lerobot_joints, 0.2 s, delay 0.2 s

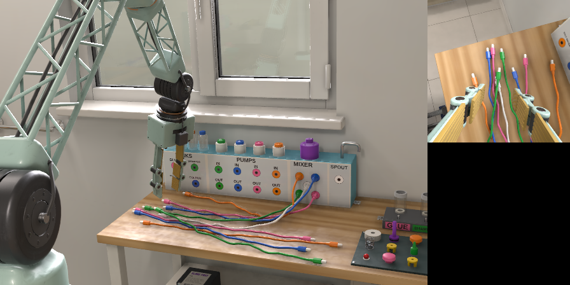R joints -8 51 93 21 31 -75, 903 186 115, 10 20 -97, 91 -41 1, 60. Torso joints 152. Camera -576 -621 761, 88 38 -29, 38 -92 -6
{"j1.pos": -8.0, "j2.pos": 50.7, "j3.pos": 92.9, "j4.pos": 21.3, "j5.pos": 30.6, "j6.pos": -75.4, "grip.pos": 34, "t1.pos": 152.5}

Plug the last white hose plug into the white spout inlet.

{"j1.pos": -8.1, "j2.pos": 51.7, "j3.pos": 92.3, "j4.pos": 23.4, "j5.pos": 30.8, "j6.pos": -77.9, "grip.pos": 34, "t1.pos": 152.6}
